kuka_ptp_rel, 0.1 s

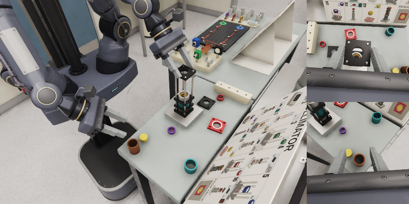R joints -48 31 -52 125 92 38 50, 460 -74 142, 47 56 -68, 77 -64 0, 48. L joints -85 38 -90 121 44 20 150, 481 178 223, 65 4 -76, 6 -100 0, 53. Torso joints 584. Base. Camera 834 -220 630, -56 41 -72, 67 74 -9

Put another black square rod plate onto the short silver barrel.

L: PTP_REL {A1 1.17, A2 -0.52, A3 1.63, A4 0.54, A5 0.55, A6 -1.50, A7 -0.67}
L: GRIP(43.3)
